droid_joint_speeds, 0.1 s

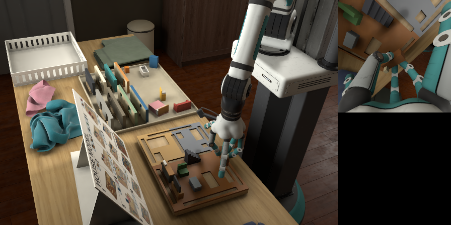R joints -39 29 122 -1 30 -123, 402 274 94, 0 -1 -100, -95 30 0, 22, tips 0 -17 149, 113 -37 128, 12 17 148, -12 17 148, -113 -37 128. Torso joints 683. Base. Camera 920 954 867, -34 -73 -60, -92 40 3

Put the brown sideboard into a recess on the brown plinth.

[-0.15, 0.31, -0.27, 0.03, 0.00, -0.63, 0.95, 0.000, 0.000, 0.000, 0.000, 0.000, 0.000, 0.000, 0.000, 0.000, 0.000, 0.000, 0.000, 0.000, 0.000, 0.000, 0.000, 0.000, 0.000, 0.00]
